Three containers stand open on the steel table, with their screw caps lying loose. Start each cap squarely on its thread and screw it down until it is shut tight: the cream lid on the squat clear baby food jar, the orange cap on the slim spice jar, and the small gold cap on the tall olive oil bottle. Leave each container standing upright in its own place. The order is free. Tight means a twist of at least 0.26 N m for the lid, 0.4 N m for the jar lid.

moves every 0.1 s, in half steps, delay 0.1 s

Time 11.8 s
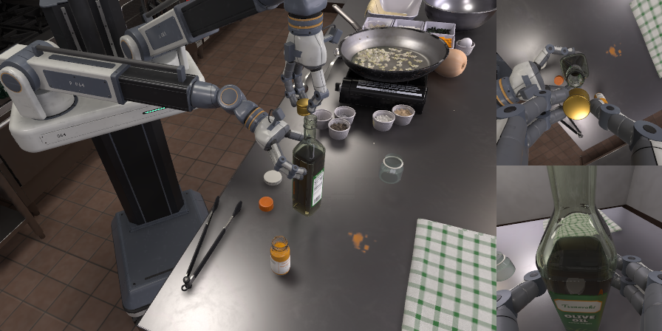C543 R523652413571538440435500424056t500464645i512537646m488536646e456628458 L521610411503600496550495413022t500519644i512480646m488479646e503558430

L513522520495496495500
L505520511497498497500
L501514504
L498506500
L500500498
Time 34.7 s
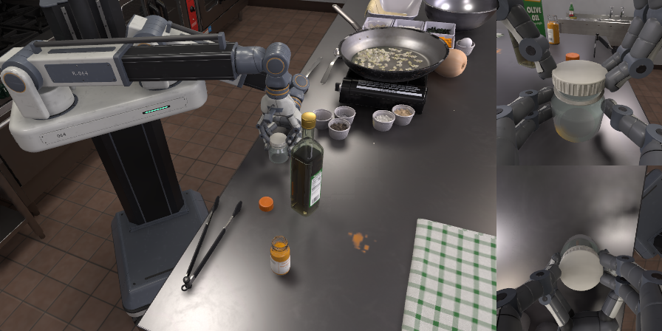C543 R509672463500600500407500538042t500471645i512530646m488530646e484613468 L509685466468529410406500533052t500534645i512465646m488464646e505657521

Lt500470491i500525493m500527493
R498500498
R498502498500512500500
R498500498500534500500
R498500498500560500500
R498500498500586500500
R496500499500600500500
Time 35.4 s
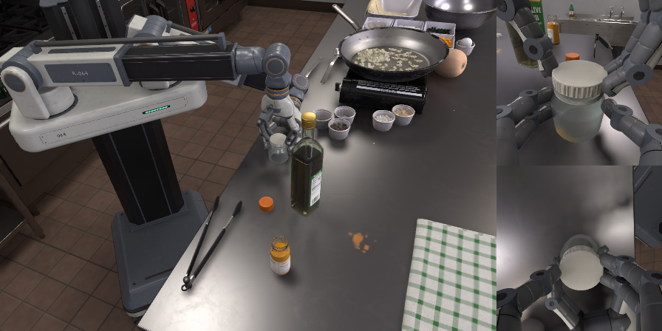C543 R509672463500600500419501559042t500471645i512530646m488530646e484613468 L509685466468529410406500533052t500534645i512466646m488464646e505657521

R496500499500604500500
R496500499500604502500
R496500499500606500500
R496500499500606500500
R496500501500606500500
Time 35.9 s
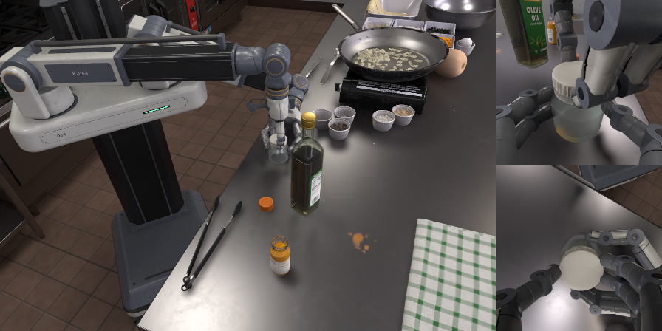C543 R509672463500600499501501600042t500471645i512530646m488530646e484613468 L509685466468529410406500534052t500534645i512466646m488464646e505657521

R496500501500604500500
R496500501500604500500
R498500500500606500500
R498500500500606500500
R498500500500604500500
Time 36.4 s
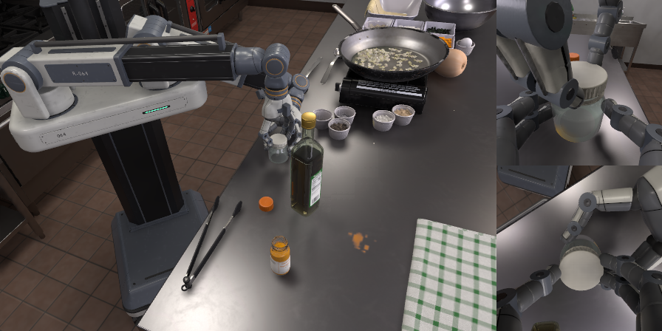C543 R508673463500600500583500555042t500471645i512530646m488530646e484613468 L509685466468529410406500534052t500534645i512466646m488464646e505657521

R498500502500604498500
R498500502500606498500
R498500502500606500500
R500500500500606500500
R500500500500606500500
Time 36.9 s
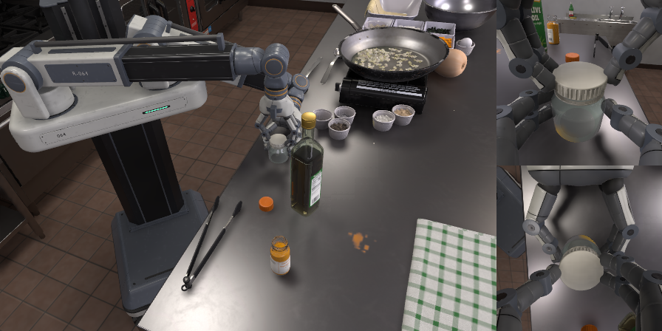C543 R508673463500600500592500462042t500471645i512530646m488530646e484613468 L509685466468529410406500534052t500534645i512466646m488464646e505657521

R500500500500604500500
R500500500500592500500
R500500500498574500500
R500500500498558500500
R500500500500544500500
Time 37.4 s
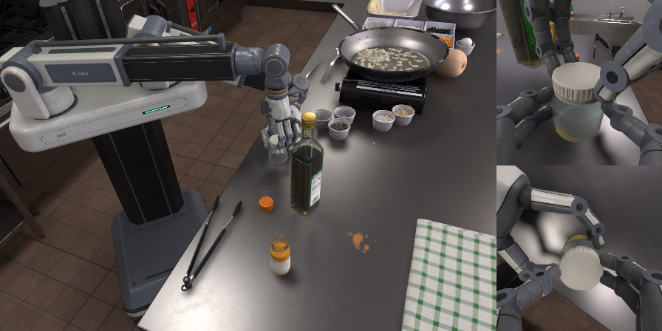C543 R509673464500600500530500405042t500471645i512530646m488530646e484613468 L509685466468529410406500534052t500534645i512466646m488464646e505657521

R500500500500536500500
R500500500500534500500
R500500500500534500500
R500500498500536500500
R500502498500536500500
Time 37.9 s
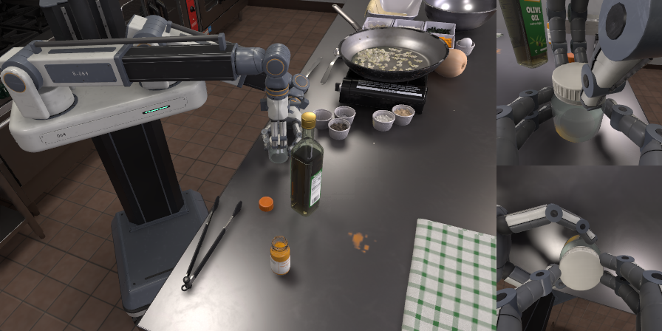C543 R509673464500600500495500400042t500471645i512530646m488530646e484614468 L509685466468529410406500534052t500534645i512466646m488464646e505657521

R500500498500536500500
R500500498498530500500
R500500498498522500500
R498502498500516500500
R498500498500514500500
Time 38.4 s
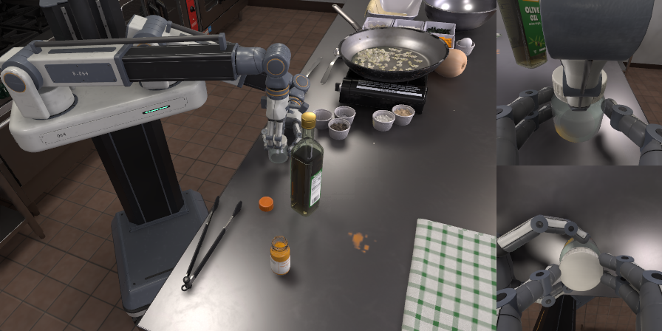C543 R509673464500600500468500405042t500471645i512529646m488530646e485614468 L509685466467529410406500535052t500534645i512465646m488464646e506657521

R498500500500514500500
R498498500500500500500 L498498500500500500500
hold
hold
R498498498
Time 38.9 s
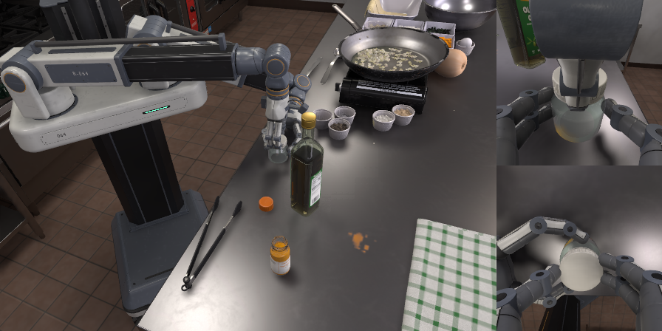C543 R509673464500600500466500406042t500471645i512529646m488530646e484613468 L508685466465529411407500536052t500534645i512466646m488464646e507657521

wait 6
Rt500523493i500481495m500480495
Rt500518495i500485496m500484496
Rt500509498i500493499m500492499
Rt500501500i500499500m500499500
Rt500499500i500501500m500502500
Rt500498500i500503500m500503500
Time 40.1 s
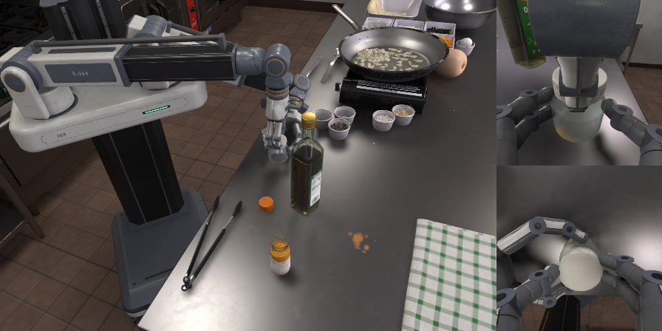C543 R509673463500600500465500406044t500469645i512530646m488531647e484613468 L508685466466529411407500536052t500534645i512466646m488465646e506657521

Ri500503500m500503500
R498498500
Rm500501500
Rm500499500
R498492500t500496500i500503500m500503500
R498486500t500499500i500501500m500499500
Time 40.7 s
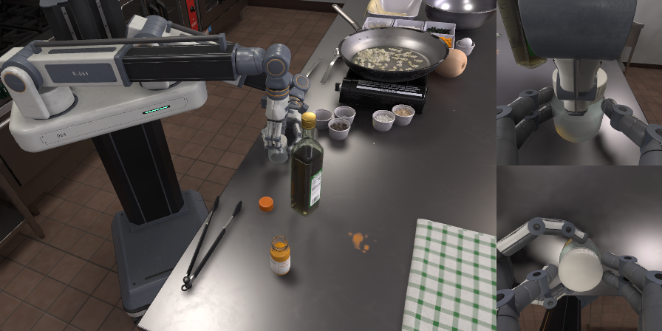C543 R509673463500600500465500406050t500467645i512533646m488534647e484614468 L509685466467529410406500535052t500534645i512466646m488465646e506657521

R497480495499500496500t500494500i500505500m500505500 L498496498
R493476485498500492500t500499500i500501500m500501500 L500492498
R488480472497500486500t500494500i500505500m500505500 L508486492500496500500
R482490457496498480500t500499500i500501500m500501500 L520482481500490500500
R477500442494498475500t500496500i500504500m500504499 L540484469500480500500
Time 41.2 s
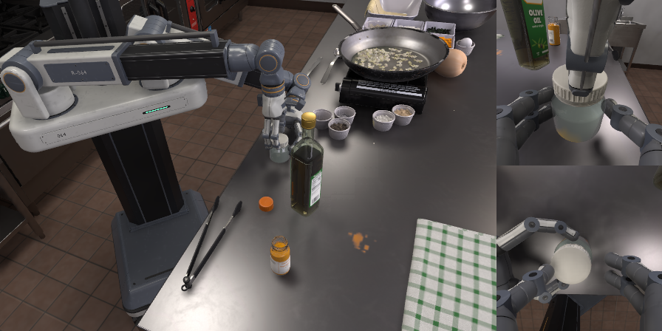C543 R508669459508600498465501406059t500462645i512537646m488538647e480610466 L510684464469529410406500533052t500534645i512466646m488465646e506656521

R475506432493500469500t500499500i500501500m500501499 L558486457500472500500
R471510424491500467500t500499500i500503500m500503500 L574488453498466500500
R469506425490498465500m500501500 L583490451498464500500
R469498425490498465500i500503500m500502500 L588494454500462500500
R467494425488500466500i500501500m500501500 L589498456500460500500
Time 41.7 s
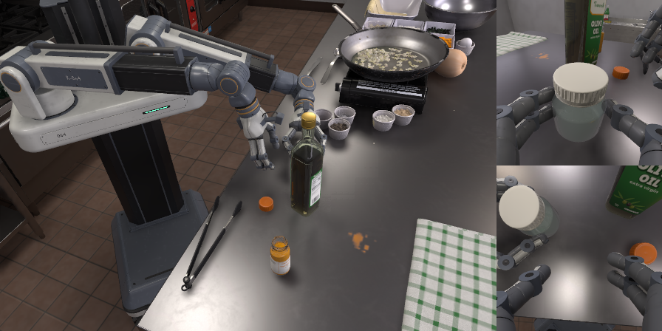C543 R502670440536593492467505406065t500458645i512540646m488540646e459614455 L529682452494529404400500506052t500535645i512466646m488465646e509654514

R469494423489500468500t500499500i500502500m500502500 L588498462500458498500
R473498422489500468500i500501500m500501500 L589496468500458498500
R478502419489500468500t500499500i500502500m500501500 L592494474500456500500
R483508416489500468500i500501500 L597494477498454500500
R488514410489500468500t500499500i500501500m500501500 L599496482498452500500
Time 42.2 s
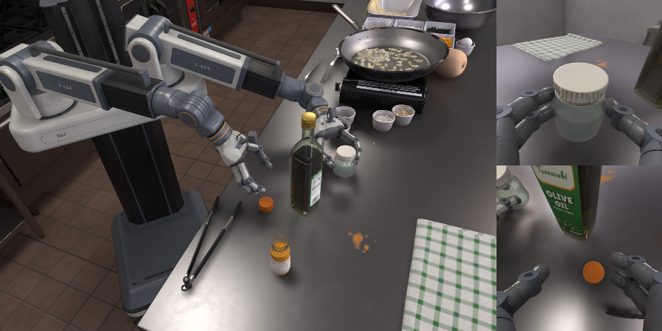C543 R496670419562577483469505405068t500457645i512542646m488542646e438621442 L555682443530529409405500469052t500535645i512466646m488465646e513655504

R492516410489500468500 L600496490500450500500
R491514412487500468500t500498500i500501500m500502500 L598496497500448500500
R489512412487500468500t500499500m500501500 L595496504500448500500
R485510411487500468500t500499500i500502500m500502500 L582500509500452500500
R481510412487502470500i500501500m500501500 L564504511500460498500
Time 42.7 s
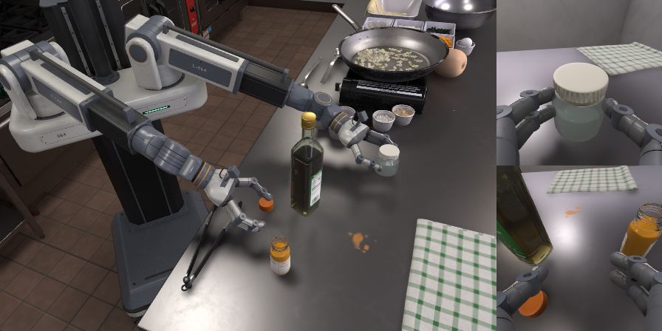C543 R494673394581553477471503404070t500456645i512543646m488543646e426636426 L582682442566529431428500431052t500535645i512466646m488465646e519655492

R478506419488502472500t500499500i500501500 L541508511500472498500
R478504429488502474500 L523512509500484500500
R482500447491502479500 L507510505500492500500
R486498466493500487500 L500504502
R492496483496500493500 L498500500
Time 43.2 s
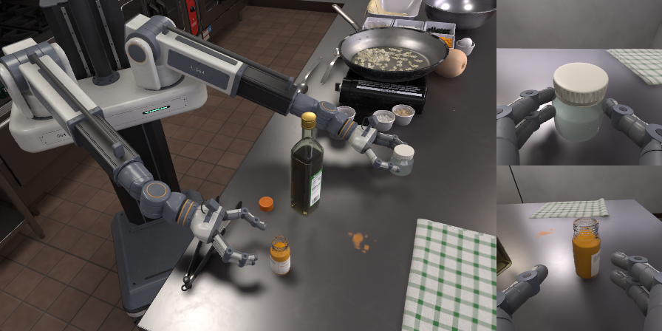C543 R489675375590532471469501405072t500455645i512544646m488544646e418649411 L591685444578529444442500419052t500535645i512466646m488465646e521658486

hold
R498496500
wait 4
R498496502
hold
hold
hold
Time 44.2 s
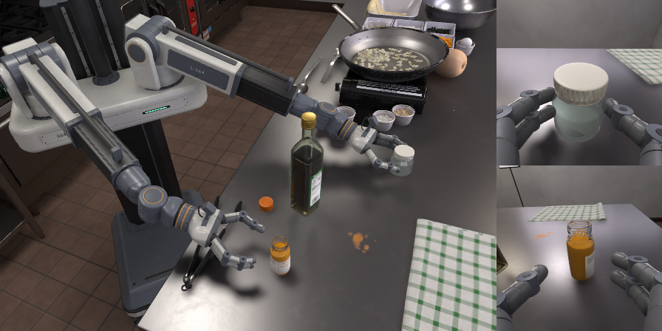C543 R489675374591530471469500405072t500455645i512544646m488544646e417651410 L591686444578529444442500419052t500535645i512466646m488465646e521658486

L498498500
L498498498t500470491i500523494m500525493
Lt500472492i500522495m500523494
Lt500479495i500516496m500518496
Lt500493499i500506499m500506499
Lt500501500i500499500m500499500
Lt500502500i500498500m500498500
L498498500t500500499i500499500m500499500
Lt500501500i500499500m500499500
Lt500503500i500497500m500497500
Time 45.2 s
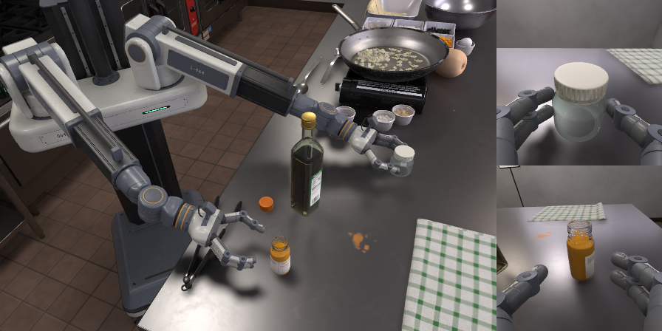C543 R489675374591530471469500405072t500455645i512544646m488544646e417651410 L591686444578529444442500419057t500537645i512464646m488463646e521659486

Li500497500m500497500
L498496500m500498500
hold
Lt500504500i500496500m500497500
L493494504
L488492509t500504500i500496500m500497500
L477486517t500504500i500496500m500496500
L468482521i500496500m500496500
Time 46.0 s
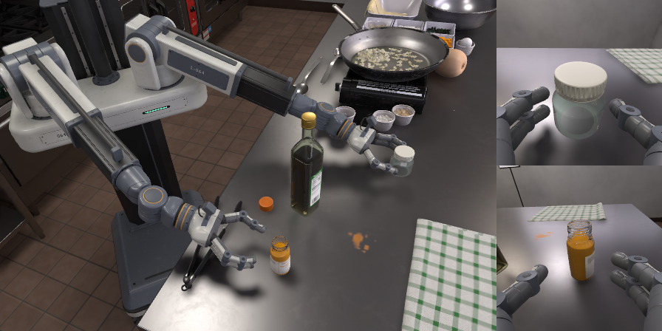C543 R489675374591530471469500405072t500455645i512544646m488544646e417651410 L590685444578529444442500419069t500544645i512458646m488458646e520658486

L459478526501500504500t500504500i500496500m500496500
L453476527500500508500i500497500m500497500
L447472520496500517500
L445468512495498526500t500500501i500500501m500499500
L444468506495496532500t500499500
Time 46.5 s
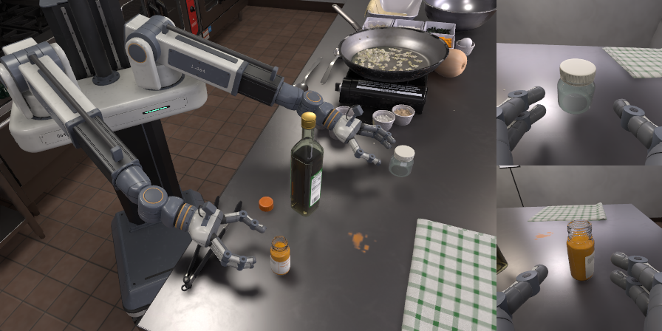C543 R489675374591530471469500405072t500455645i512544646m488544646e417651410 L579680450576534444442495419078t500548645i512453646m488453646e510651492

L446470504496494538500t500499500
L444470504497492542500t500498500i500501500m500502501
L434462508498488548500t500494500i500504499m500505500
L425456512499486551500t500501500i500499499m500501500
L420452518501482551500t500493500i500505500m500506500
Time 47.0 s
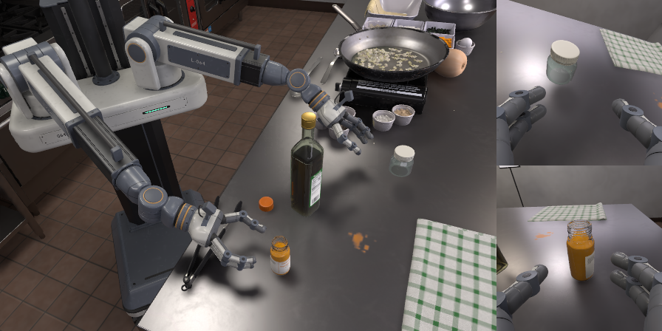C543 R489675374591530471469500405072t500455645i512544646m488544646e417651410 L563672452563557447453474416074t500546646i512455647m488455647e501633493

L416448520503480549500t500499500i500502500m500502500
L415442525506478548500t500496500i500504500m500504500
L414438527508478547500t500500499i500502500m500501500
L414432529510476547500t500500499
L415428533514474544500t500499500i500501500m500501500
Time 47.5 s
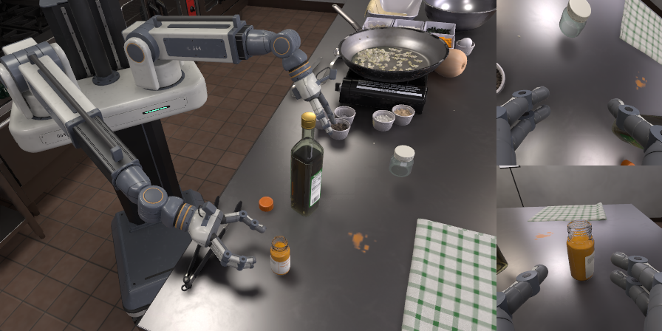C543 R489675374591530471469500405072t500455645i512544646m488544646e417651410 L540659458541582461486463408066t500542645i512458646m488459647e492611492

L414426537515472542500t500495500i500504500m500504500
L415432533516474537500t500498500i500501500m500501500
L424448517517476531500t500493500i500505500m500505500
L437474491515480523500t500501500i500501500m500501500
L453506461512486518500
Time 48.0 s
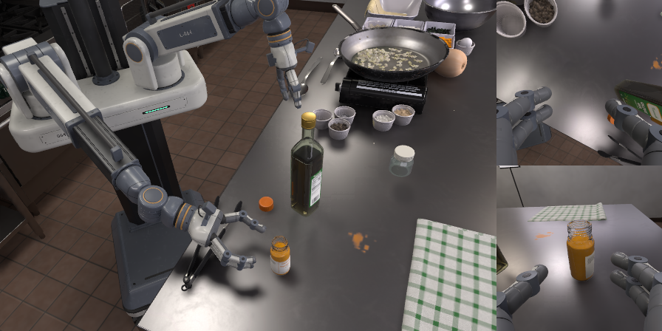C543 R489675374591529471469500405072t500455645i512544646m488544646e417651410 L518642467517597481521478405060t500538645i512461647m488461647e486591489

L466534438509490514500m500499500
L473550424506492511500
L474556420504494507500t500500501
L476558417503494505500
L476558417505494505500t500499500
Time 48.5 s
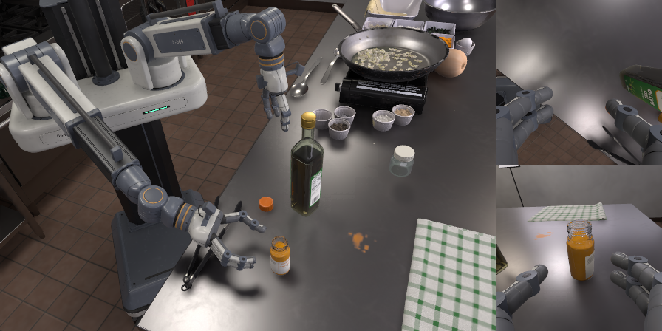C543 R489675374591530471469500405072t500455645i512544646m488544646e417651410 L508651451508599491532489406061t500540645i512462647m488462647e484596472

L476558417505494505500
L476558419503494505500i500501500m500501500
L476558419503494505500
L477554423505494505500
L481548431505494505500
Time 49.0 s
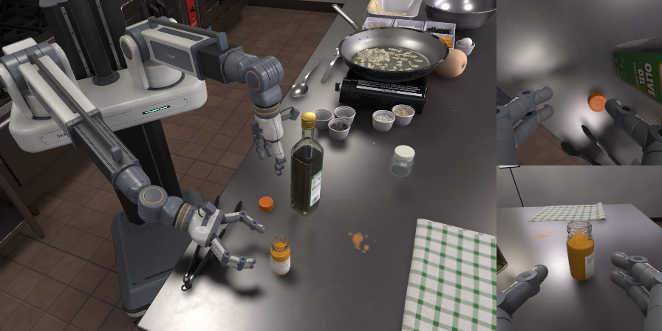C543 R489675374591530471469500405072t500455645i512544646m488544646e417651410 L502668429503600497538496408059t500539645i512462647m488462647e483609450

L484538444503496503500
L488524464501496504500
L491512479
hold
hold
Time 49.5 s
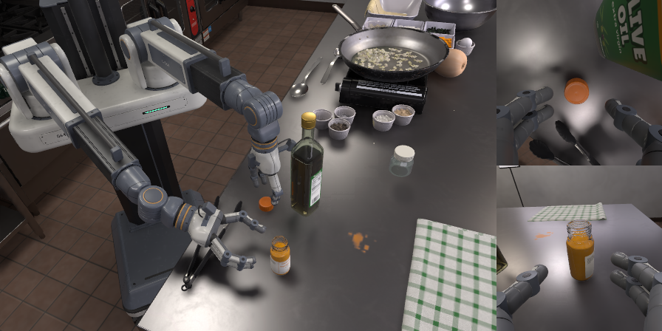C543 R489675374591530471469500405072t500455645i512544646m488544646e417651410 L499678416500600500542500409059t500539645i512462647m488463647e483616436

hold
hold
hold
L500498502
hold
hold
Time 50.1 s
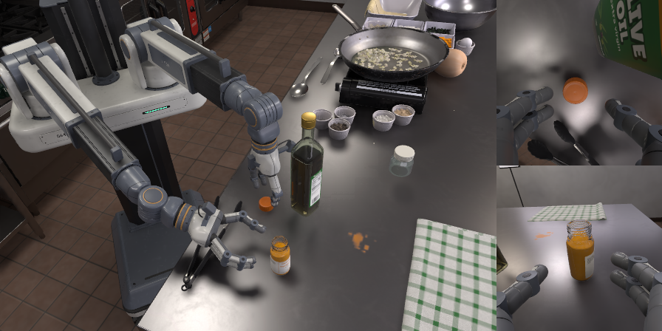C543 R489675374591530471469500405072t500455645i512544646m488544646e417651410 L499678416500600500542500409059t500539645i512462647m488463647e483616436

hold
R506502499 L497502505t500498500i500501500m500501500
R513508495t500501500i500499500m500499500 L495508507t500494499i500505499m500505499
R521512491t500505500i500496500m500496500 L495516505t500497500i500503500m500503500
R525514491t500504500 L497524503t500490498i500508499m500508499
R528516490t500507500i500495500m500495500 L498530502t500497500i500502500m500502500
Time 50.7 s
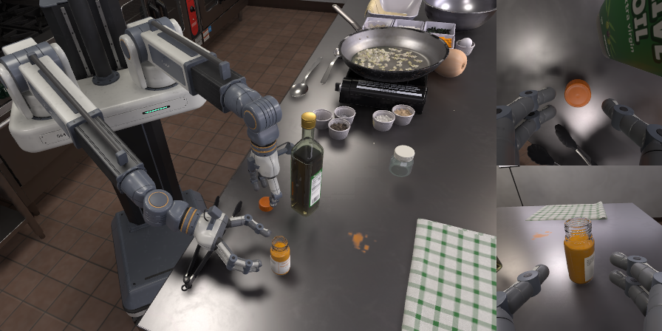C543 R492677372591530471469500405068t500458645i512542646m488542646e420652408 L498681416500600500542500409052t500534645i512466646m488466646e483618437

R530514489t500515498i500488499m500488499 L498532502t500491499i500507499m500507499
R529510492t500503500i500498500m500498500 L498524502t500502502i500500501m500500501
R525508492t500509499i500492500m500492500 L498516500t500501501i500502501m500502501
R518504496t500497501i500501501m500501501 L498506500t500502501
R512502497t500497501 L498500500m500501500
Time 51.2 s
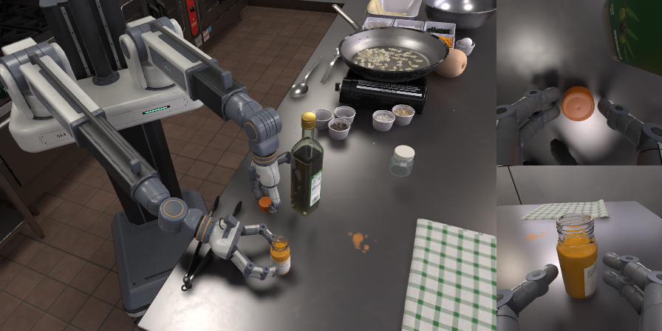C543 R500681369591530471469500405048t500469645i512533646m488533646e427656405 L498688417500600500542500409043t500530645i512470647m488471647e483625437

R506498499 L498498502
Ri500501500m500501500
hold
Rt500501500m500499500
Rt500505499i500496499m500496499 Lt500494499i500504499m500504499
Rt500502500i500498500m500498500 Lt500497500i500503500m500503500
Rt500506499i500495499m500496499 Lt500493498i500506499m500506499
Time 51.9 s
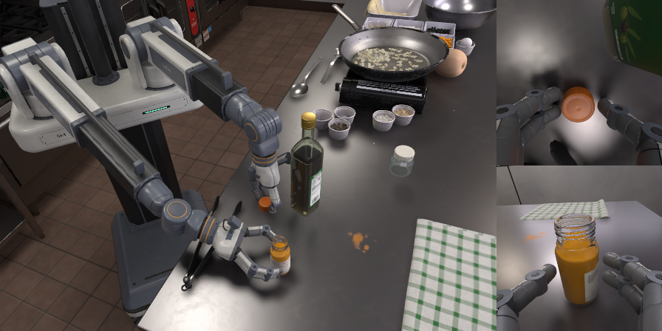C543 R502681369591530471469500405051t500466645i512534647m488534647e429657404 L498688417500600500542500409040t500529645i512472647m488472646e483625437

Rt500502500i500497500m500497500 Lt500498500i500502500m500502500
Rt500505500i500497500m500496500 Lt500492498i500505499m500506499
Rt500510498i500492499m500492499 Lt500483494i500512496m500513496
Rt500499500i500500501m500500501 Lt500477491i500517494m500518494
Rt500499500 Lt500477490i500517494m500520493
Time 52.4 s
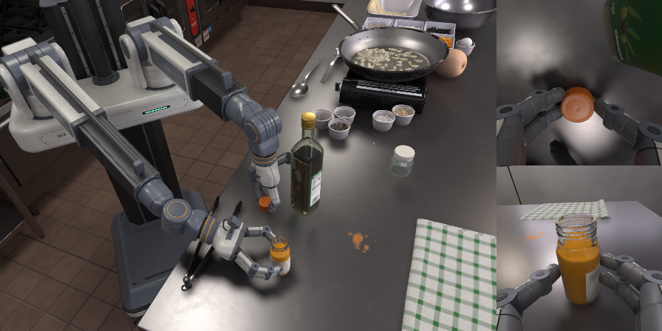C543 R502681369591530471469500405040t500472645i512528646m488529646e429657404 L498688417500600500542500409031t500524645i512477646m488475646e483625437

Rt500506499i500497499m500496499 Lt500482493i500513496m500517495
Rt500513497i500491498m500490498 Lt500483494i500512497m500516495
Rt500517495i500487496m500486496
Rt500518494i500486496m500485496
Rt500525490i500481494m500479494
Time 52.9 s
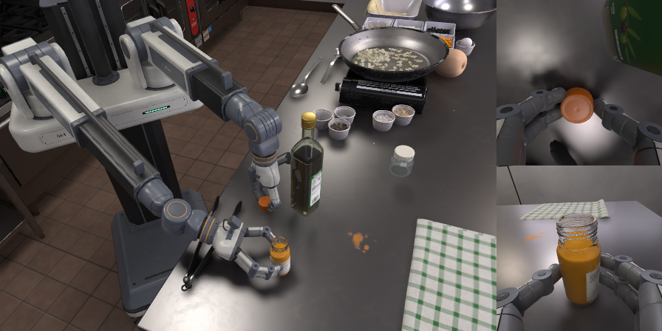C543 R502681369591530471469500405038t500473645i512527646m488528646e429657404 L498688417500600500542500409030t500523644i512477646m488475646e483625437

Rt500527489i500480494m500478493
Rt500528489i500479494
Rt500529488i500478493m500476492
hold
R498498502t500528488
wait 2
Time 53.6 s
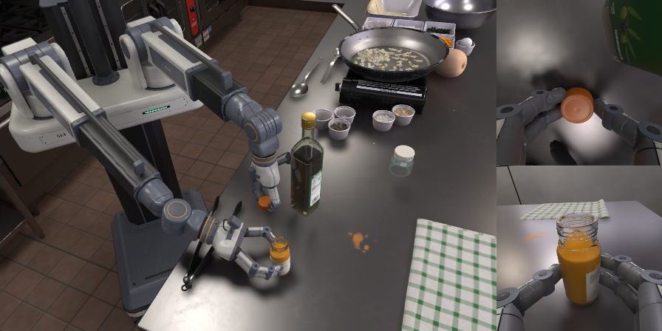C543 R502681369591530471469500405036t500474645i512527646m488528646e429657404 L498688417500600500542500409030t500523644i512478646m488475646e483625437

hold
R497494505 L496490501
R494492510498498498500 L496482501500502500500
R490492519 L493468497
R484494528500500500500 L490456490500504500500
R482496531 L481444478500506500500
